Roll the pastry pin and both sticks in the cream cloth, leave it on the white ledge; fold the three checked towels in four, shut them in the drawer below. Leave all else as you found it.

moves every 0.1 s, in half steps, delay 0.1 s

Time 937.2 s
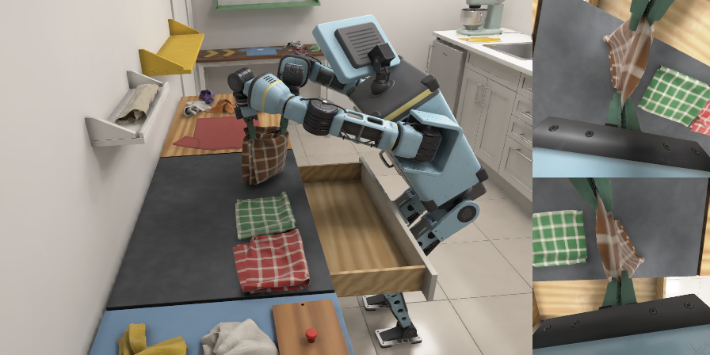C527 R510644627481598495474500596004e532603704 L483644621513599503526500403003e539614580

R500472516500486498500 L506472504500484498500
R498480516500478498500 L506480500500476500500
R494484516500472498500 L506484494502472500500
R492486516502468498500 L506486492502470498500
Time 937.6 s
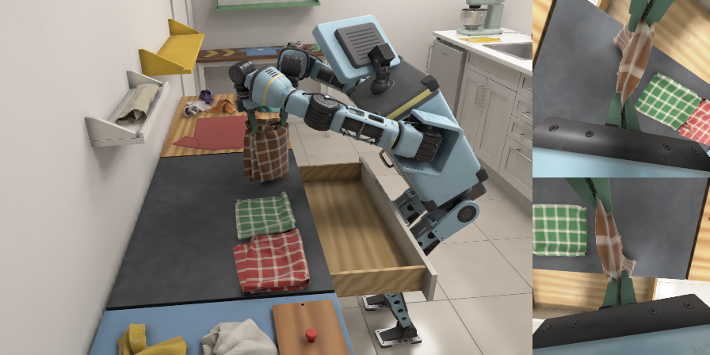C527 R509639631483598492459501591004e533603708 L484639621513599506541500409003e539611579

R492488518502468498500 L506486490502468498500
R490488518502468498500 L506488488500466498500e501488468
R488490516500466498500 L506490488500466498500e505488464
R486490516500466498500 L506490488502468498500e503488466
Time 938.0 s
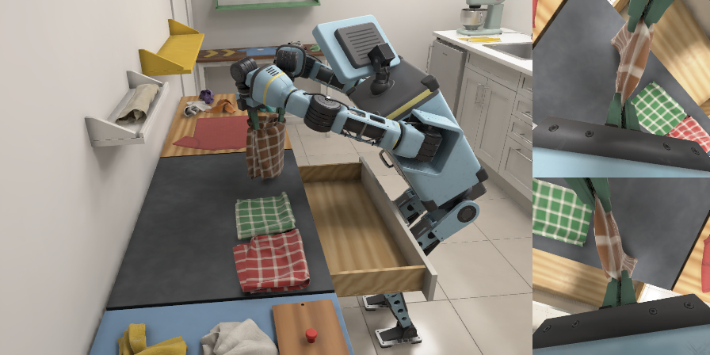C527 R507636634486598488437500578004e533605711 L486637618512599510562500422003e539609572

R486492516502468498500 L506492490502468498500e505488466
R486496514502468500500 L508494492502466500500
R486498512500468500500 L508496494500468500500
R486498512500468498500 L508498496500468498500
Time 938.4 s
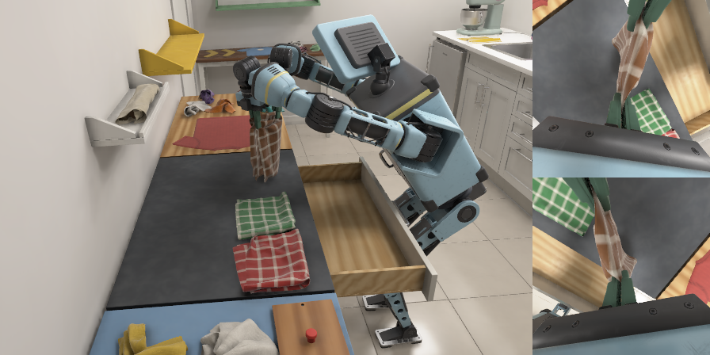C527 R503635638490598486418500557004e532607713 L488635616509599513582500442003e540607565

R486500512500468498500 L510500498500468498500
R484500510500466500500 L512500498502468500500
R480500509500466500500 L514498500502466500500
R480500507502468500500e498502496 L516498500500466500500
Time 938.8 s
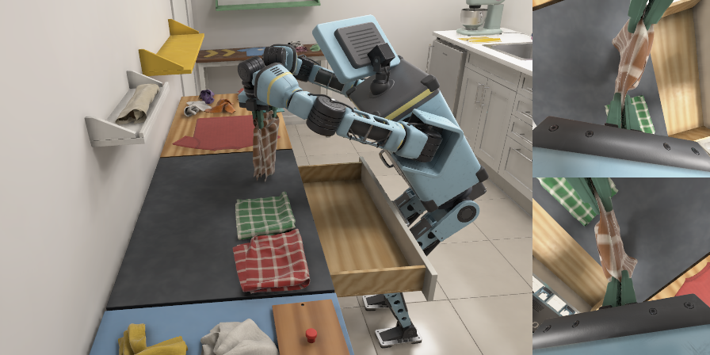C527 R500635640494598484407500538004e532610714 L490635616506598516592500462003e541607558

R480500507502468500500e498502494 L516500500500468500500
R480500507500466500500e496506494 L516500500500468500500
R482502508500466498500e496508494 L514500500500468498500
R484500506500468500500 L512500502500468498500
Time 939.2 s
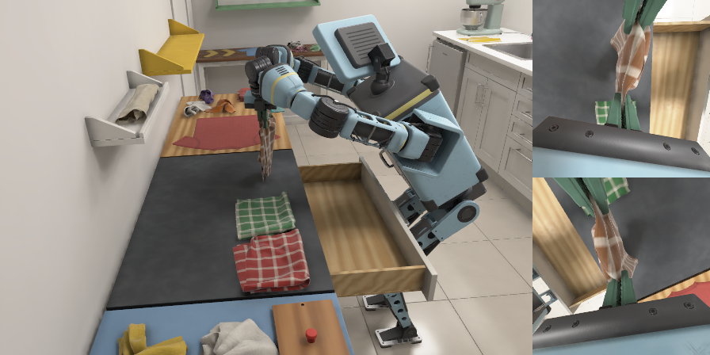C527 R495635642498599483401500513004e531611712 L494635616502599517599500486003e542606553

R488500504500468500500 L510500500500466500500
R492500502500470500500 L508498500500468500500
R496500502500480500500 L504500500500482500500
hold
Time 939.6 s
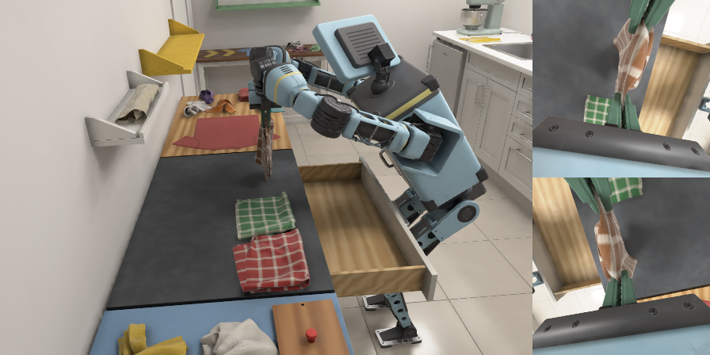C527 R493635642501599483400500493004e530612711 L495635616499599517600500507003e543605550

hold
R500500500
hold
hold
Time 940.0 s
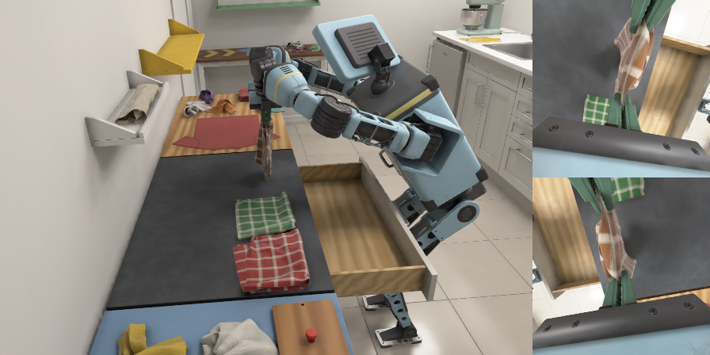C527 R493635642501599483400500493004e530612711 L495635616499599517600500507003e543605550

hold
hold
hold
hold
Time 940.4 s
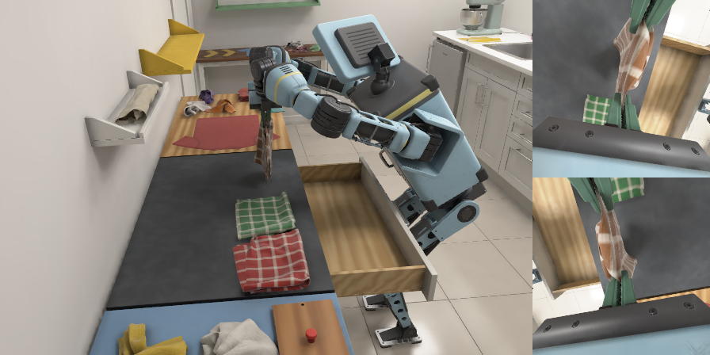C527 R493635642501599483400500493004e530612711 L495635616499599517600500506003e543605550

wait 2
B499500500
B492498500
B480496500
B466493499
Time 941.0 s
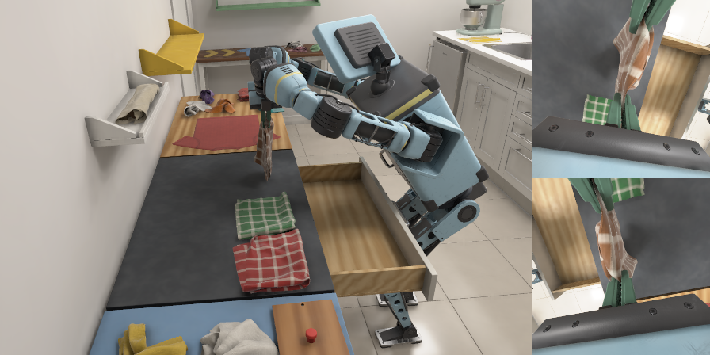C527 R495636643502599483400500493004e534612712 L496636617499599517600499506003e547605551

B455491499
B447489499
L502498500 B442488499
B441487499
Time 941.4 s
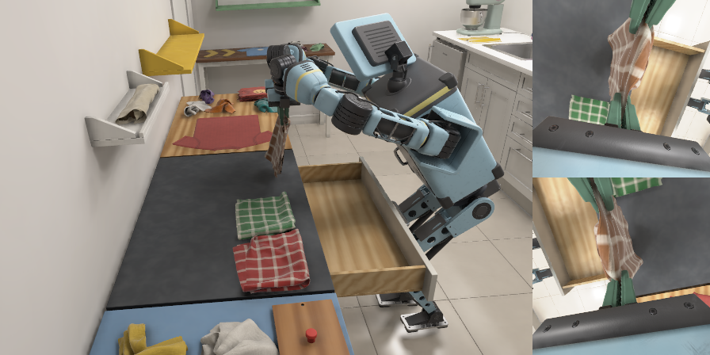C527 R516635649501599483400500493004e556612718 L518635623499599517600500506003e568605558

B443487500
B447489500
B455491499
B466493499
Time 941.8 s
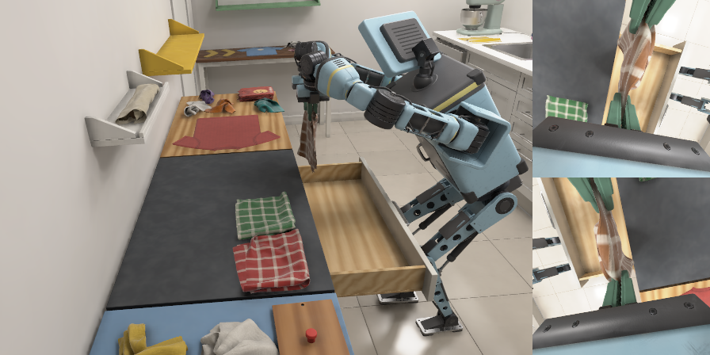C527 R541635657501598483400500493004e580612726 L542635631499599517600500506003e592605565

B478495500
R494502500500500498500 B491498500
hold
hold
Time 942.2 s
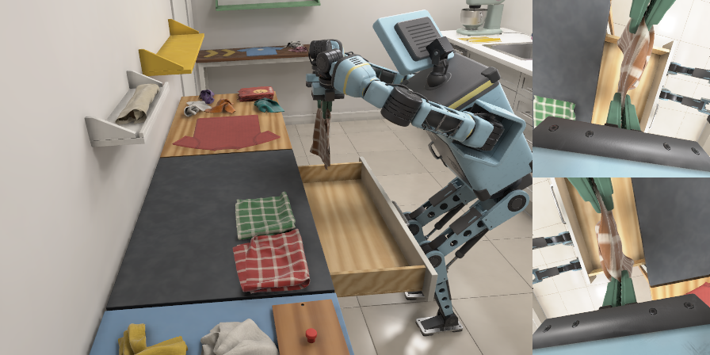C527 R549635659501598483400500493004e585612727 L550635634499599517600500506003e597605567

hold
hold
hold
hold
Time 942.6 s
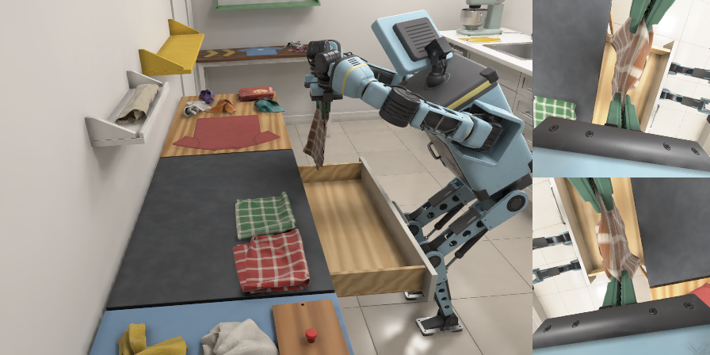C527 R548635659501598483400500493004e585612727 L550635633499599517600500506003e597605567

hold
hold
hold
hold
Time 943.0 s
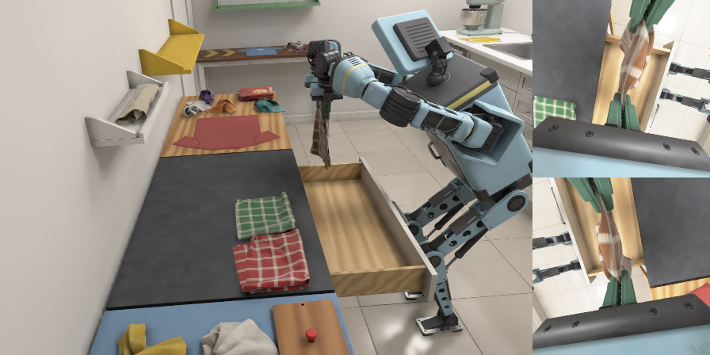C527 R548635659501598483400500493004e585612727 L550635633499599517600500506003e597605567

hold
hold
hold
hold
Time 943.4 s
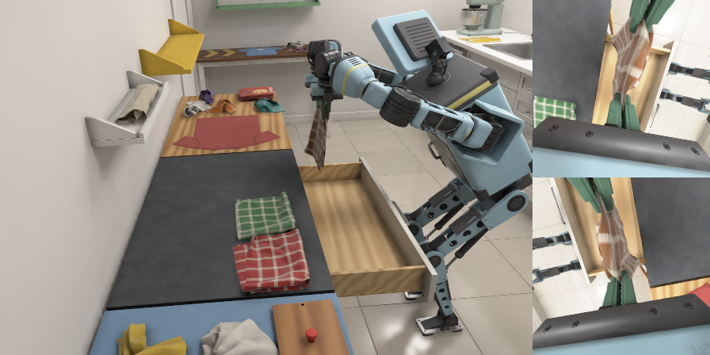C527 R548635659501598483400500493004e585612727 L550635633499599517600500506003e597605567

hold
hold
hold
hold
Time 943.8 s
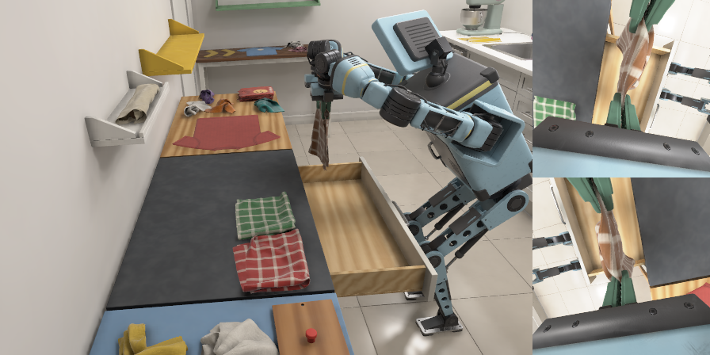C527 R548635659501598483400500493004e585612727 L550635633499599517600500506003e597605567

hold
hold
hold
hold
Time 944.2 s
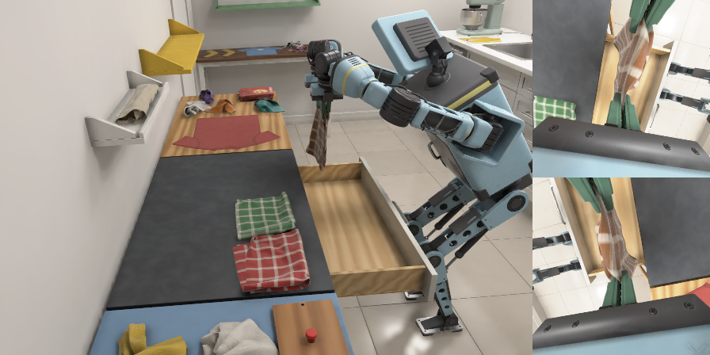C527 R548635659501598483400500493004e585612727 L550635633499599517600500506003e597605567

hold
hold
R496518498500500504500 L496516496500500502500
R492536496500498506500 L492536492500500506500
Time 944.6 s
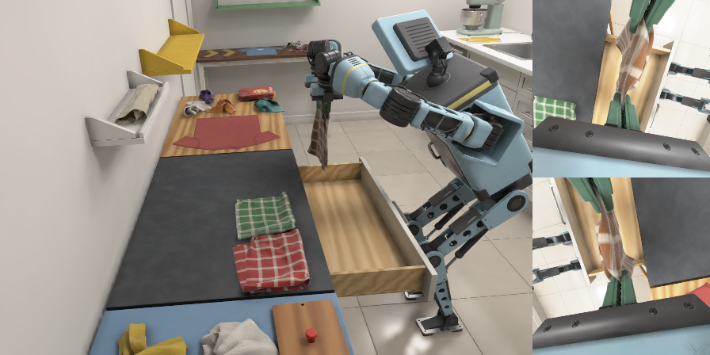C527 R548635659501598483400500493004e585613728 L550635633499599517600500506003e597606566

R488550496500498506500 L488552490500498508500
R486558496500500508500 L486558490500498508500
R486558496500500508500 L486556492500498508500
R486556498498498510500 L488554494500498510500
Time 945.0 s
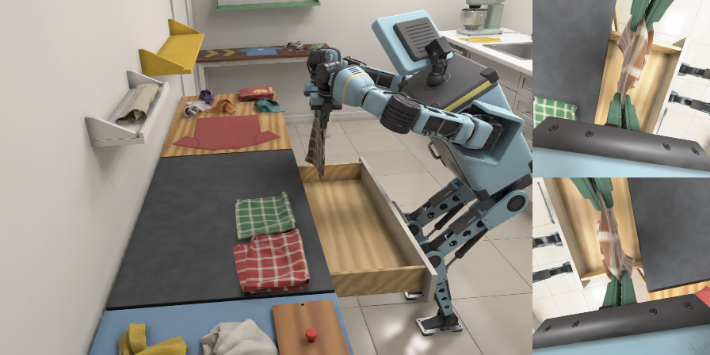C527 R545647658496598483400494493004e584619730 L547647631493598517600506506003e596611561

R484552500498498514500e501522522 L486552496500500514500
R484550502500500518500 L486550498498500516500
R484546502500500520500 L486548498498498518500
R486546502500500520500 L486546498498500520500
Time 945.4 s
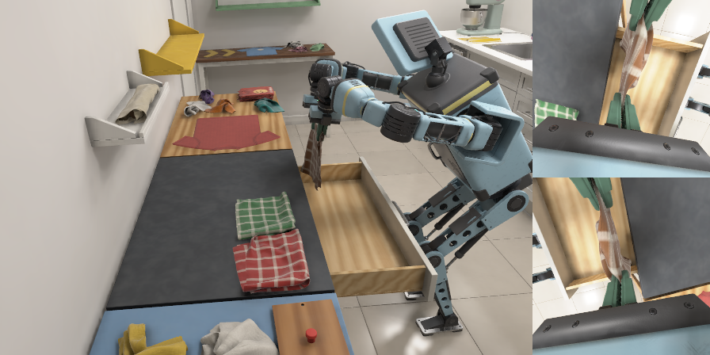C527 R542658657485597482402484493004e584624734 L544658631483597516598516507003e596616557

R488542500498498520500 L488542498498500520500
R488538502497498522500 L490538498499498522500
R488534502499500524500 L490534498497500524500
R492532502499502522500 L492532498497500522500
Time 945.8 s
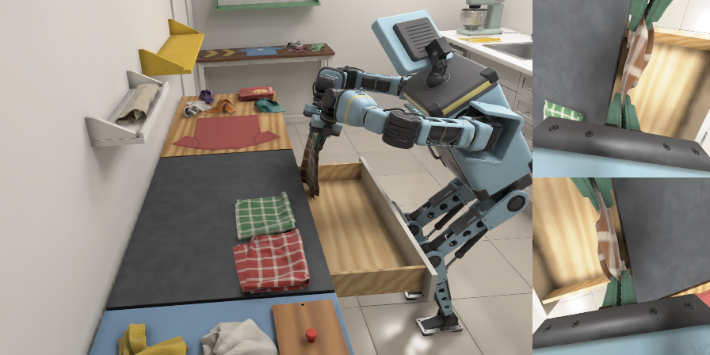C527 R539668657468593480406466493004e585629738 L541668631465593515594534506003e597620554

R500530502498500516500 L500530498500500516500
R508530502500500510500 L510530500500500510500e504504488
R522528503500500506500 L522528501
R534526505500500504500 L534526501
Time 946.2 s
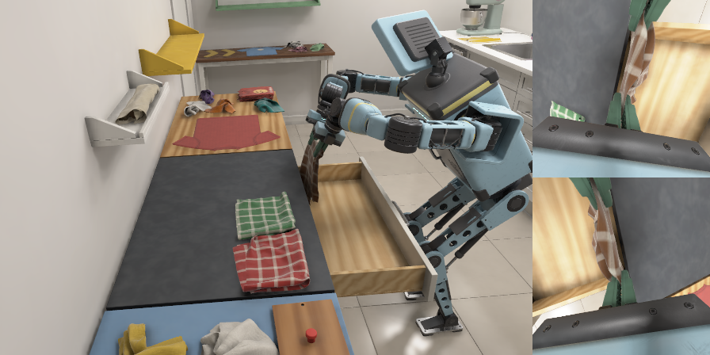C527 R541675657460590480409458493004e586633741 L543675631458590515591542506003e597621551

R540526505e506506516 L542528503498500502500e500554484
R540526505500500502500 L544528503498500504500e496606484
R540530503 L538530501e500612488
R538532503 L534532499500498500500e504594498
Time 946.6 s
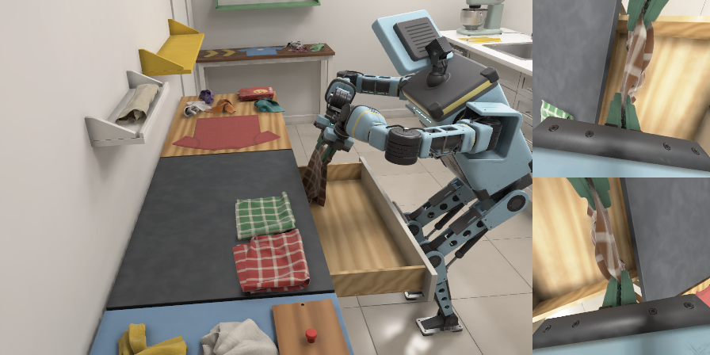C527 R549680658459589479410457494004e587635744 L551680631457589515590543506003e597639548

R536536505500500496500 L536536501500498496500e508582500
R538538505502500492500 L538540503500500494500e510572504
R538542505502500492500 L538542501500500492500e512566504
R538542503500500492500 L538542501500500492500e514562506
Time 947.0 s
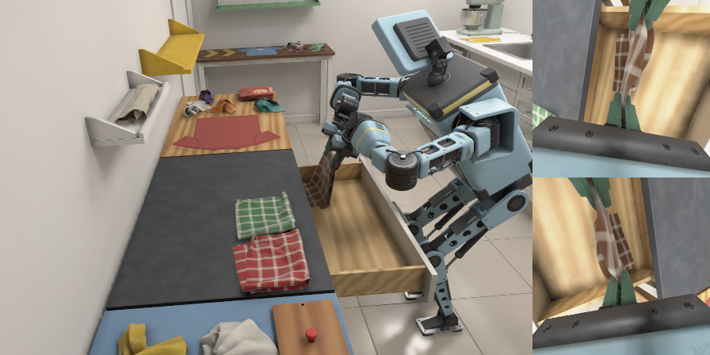C527 R558688658463591480408461493004e588639746 L559689632460590515592539506003e599656549

R534538503500500492500 L536540503500500492500e514554506
R530536505502500492500 L532534503498500492500e512542506
R524528505502500492500 L524528501500500492500e510530504
R518520502500500492500 L518520500500500492500e508520502
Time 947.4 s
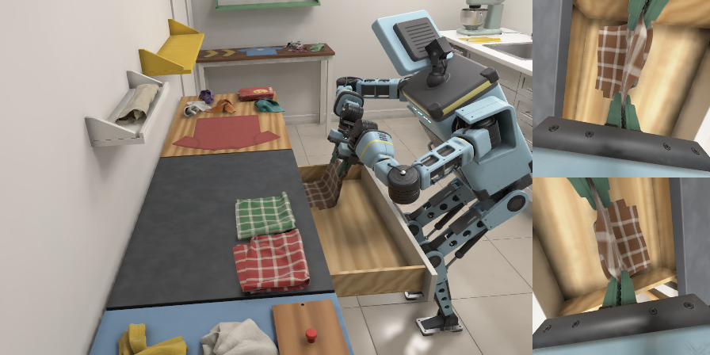C527 R565697659468593480406466493004e588643746 L567697632466593515594534506003e602665550

R510512502 L510512500
hold
hold
hold
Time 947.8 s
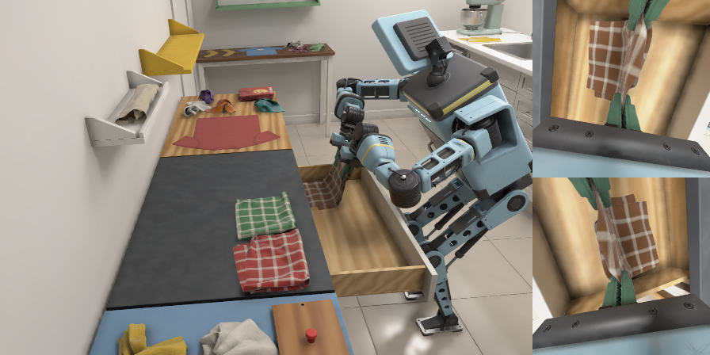C527 R567699659471594480405469493004e588644746 L569699632468594515595531506003e603667550

R506506502502500496500 L506504500498504496500
R514512502502500490500 L514512500498510494500
R518518502500500490500 L520518502498514492500
R522522503500500490500 L524522503496514492500
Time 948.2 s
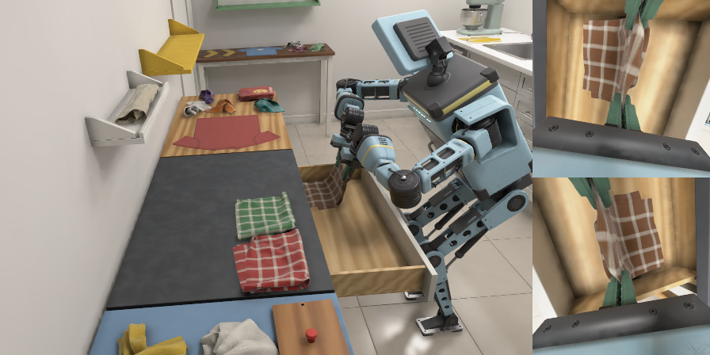C527 R569701659475595481404474493004e588645746 L571701633473595516596527500003e603668550

R526524503502500490500 L526524503496514492500
R526524503502500490500 L528524505498514492500
R526524503500500490500 L526524503498514492500
R524522503500500490500 L524522503498514492500
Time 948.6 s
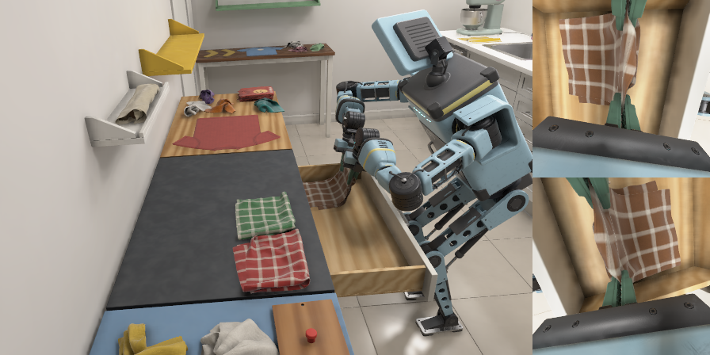C527 R575707660483597482402481493004e589648746 L577707633480597517597521489003e604670550

R520518502500500488500 L520518502498514492500
R516512500500500490500 L516512502498514492500
R508506500500500494500 L508506500498508496500
hold
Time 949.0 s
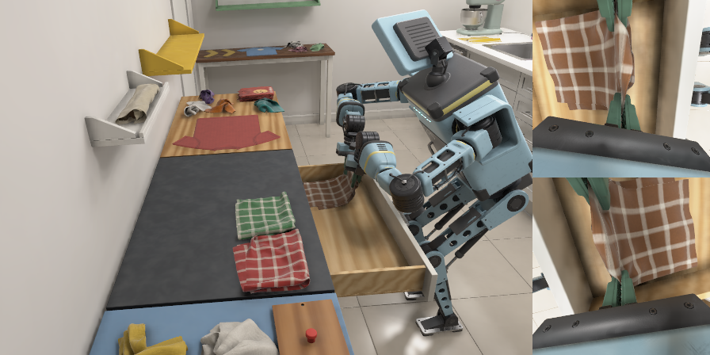C527 R579710660489598482401488493004e589650746 L580709634487598517597517481003e605671550

hold
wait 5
L502502500500502498500
R504506500502498496500 L506508500500502494500
R510514500502498492500 L510514502500500492500
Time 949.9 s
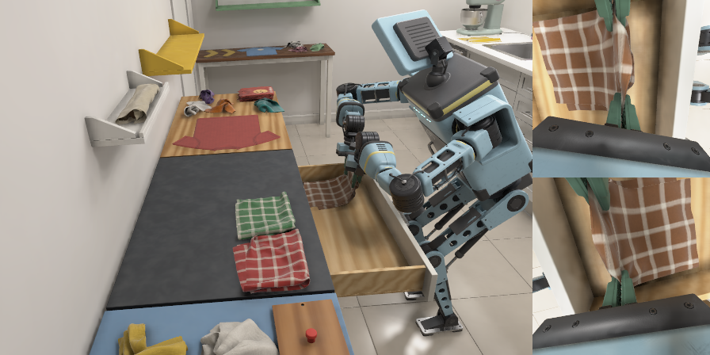C527 R579710660491598482401489493004e589650746 L581710634488598517597515480003e605671550

R514520502500500490500 L512518502500500490500
R516522502500500488500 L514520502500502488500
R514520502500500488500 L514520502500502488500
R510514500500500490500 L512516500500502490500
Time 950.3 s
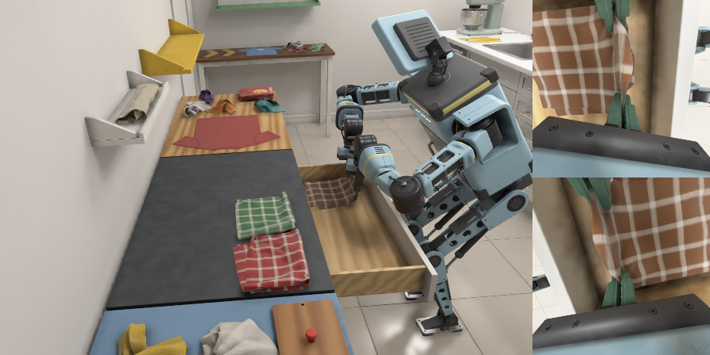C527 R582714660499598483400497493004e590653746 L584714634497599517598507480003e606674551

R506508500 L506508500
L500502500500500498500
hold
R500500500500500498500
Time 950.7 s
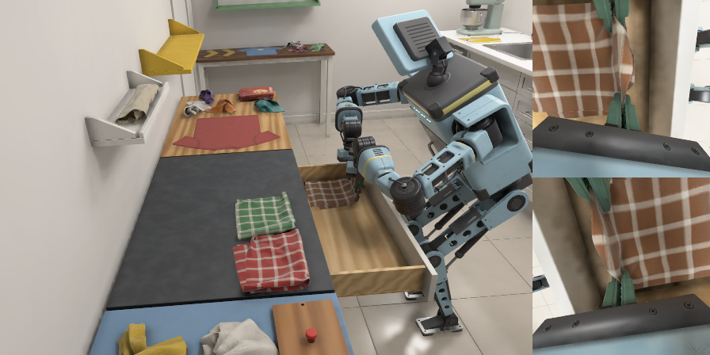C527 R583715660501598483400499493004e590654746 L584716634499599517598504479003e606674551

hold
hold
R502500500500500500510 L502500500500500500510
R502500500500500500511 L502500500500500500511
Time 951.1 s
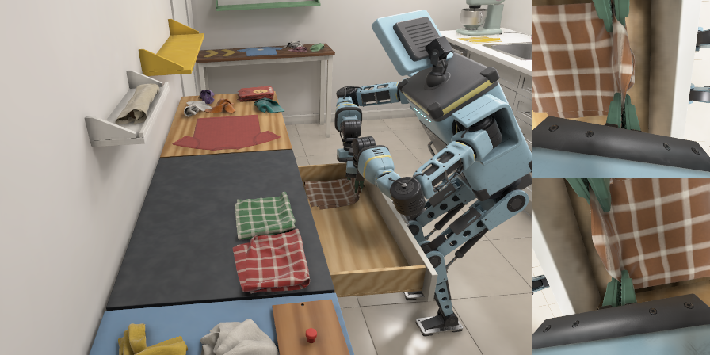C527 R583715660501598483400500493011e590654746 L585715634499599517598505479014e606674551

R504500500 L504500498
R504498500500500500505 L504498498500500500504
R504496502 L504496500
R502494502500500500503e498490502 L502494502500500500504
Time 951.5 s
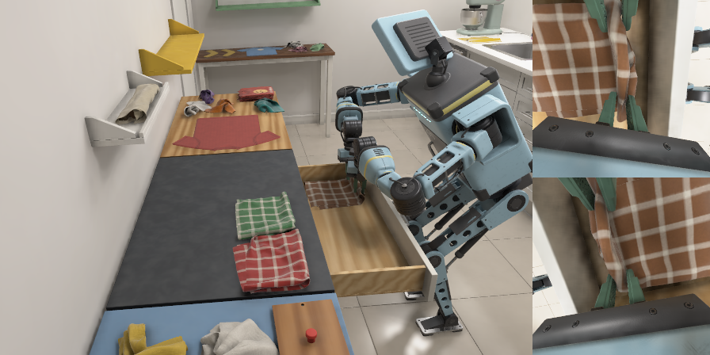C527 R583715660501598483400500493020e590654746 L585715634499599517598505479018e606674551

R504492500 L502492502e494490500
R504490500 L504488500
R502482500 L502482500
R500474500500500500503 L500476500500500500503
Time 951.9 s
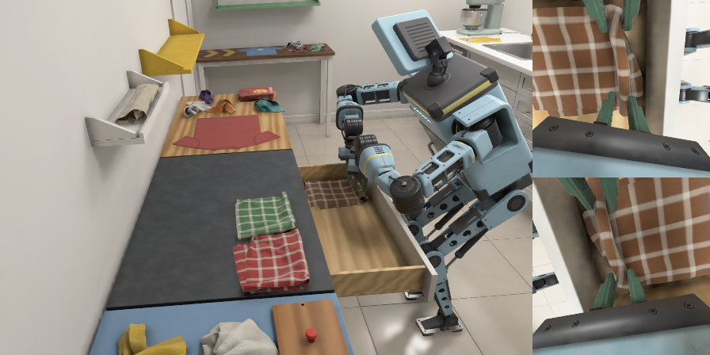C527 R584712661501598483400500493026e589652746 L586712634499599517598505479025e605672550

R498460500 L498462500
R496450498500502500500 L498450500
R496446500504508500500 L496446498498504500500
R496448502506514500503 L494446496494510500503
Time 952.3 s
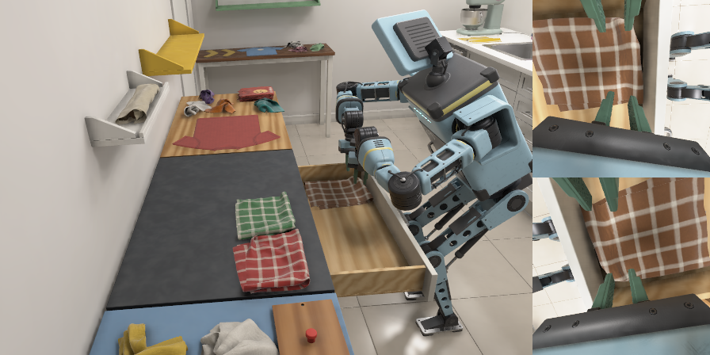C527 R584702661501599484400500495026e588647746 L585702634499599517597505478025e603668551

R490446504506522498500 L488446490492514500500
R486442508508528498500e492458490 L482442484492516500500
R486440510510530498500 L479442477490518500500e480432494
R484440510510530498504 L477442473490520502504e482410486
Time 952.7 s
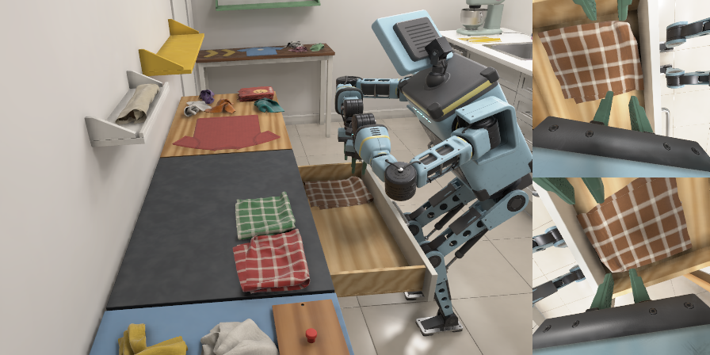C527 R581690662499599490401501515029e587638744 L582690631500600510594503466028e598657552

R484446512510530498500 L477444471490520502500e490412482
R486452512510528498500 L477452473490518500500e494428490
R486462510510528498500 L481462478490518500500e496442498
R490472508510528498500 L486472482492516502500e500450496
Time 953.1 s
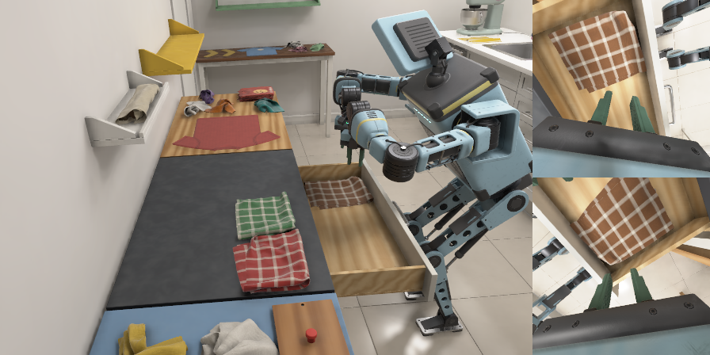C527 R578679665500600498407501536033e586631742 L577679625501600502588501452032e597640550

R494486506506518500500 L492486490494510502500e500470498
L498496498498504500500e498490504
R500500500
L498500500
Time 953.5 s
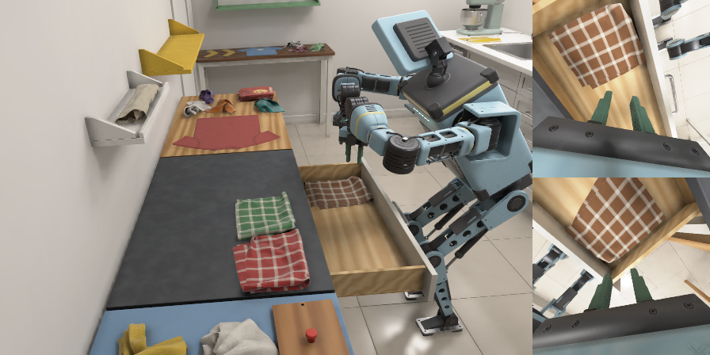C527 R577677665500600500410500544033e586630741 L576677624500600500586500448032e597636550

hold
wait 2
L500502500
hold
hold
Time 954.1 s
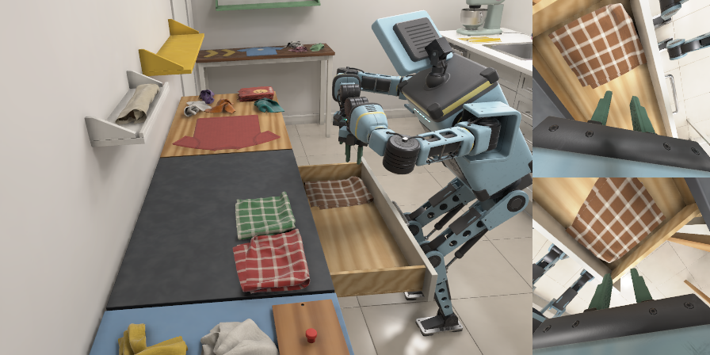C527 R577677665500600500410500544033e586629741 L576677624500600500586500448032e597636550

hold
B501501500
B503504500
B505507500
L498500498 B508511500
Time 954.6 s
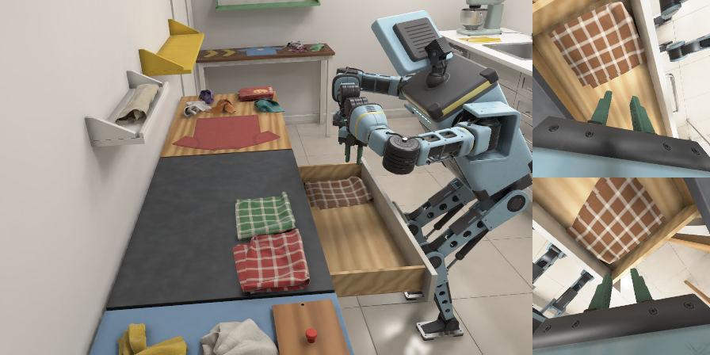C527 R576677664500600500410500544033e585630739 L575677622500600500586500448032e596636548

B510515500
B513519500
B515522500
B517524500
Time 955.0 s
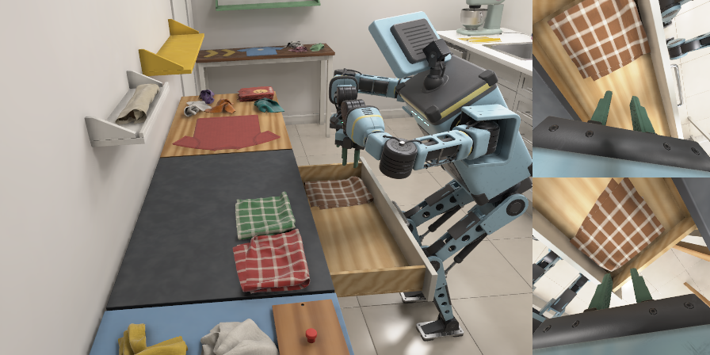C527 R571677655500600500410500544033e580630731 L570677614500600500586500448032e591636540

B519527500
B521530499
B522532499
B523534500
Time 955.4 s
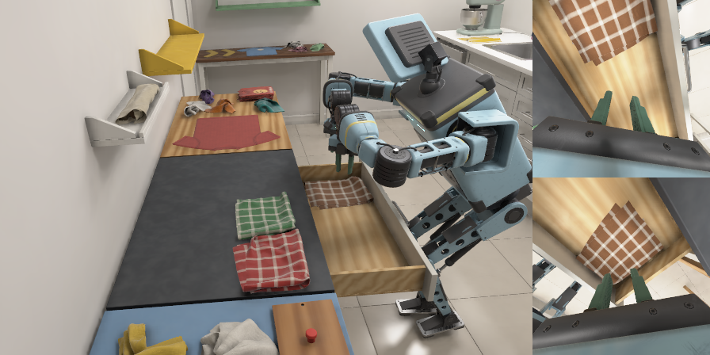C527 R563677642500600500410500544033e572630717 L562677600500600500586500448032e582636526

B524536500
B526537500
B526537500
B526537500
